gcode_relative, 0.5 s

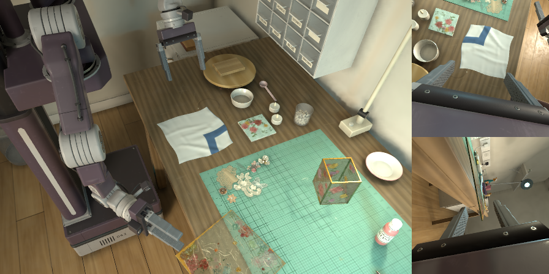R 172 -619 4, 53 -85 0, 0 0 100, 58. L 385 -172 179, 2 -45 -89, -100 -6 0, 110. Camera 90 -981 845, 27 60 -76, 91 -41 0

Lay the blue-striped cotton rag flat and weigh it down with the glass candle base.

T1 G91 G1 X17.0 Y-22.8 Z0.1 A0.0 B0.0 C0.0 S37.0
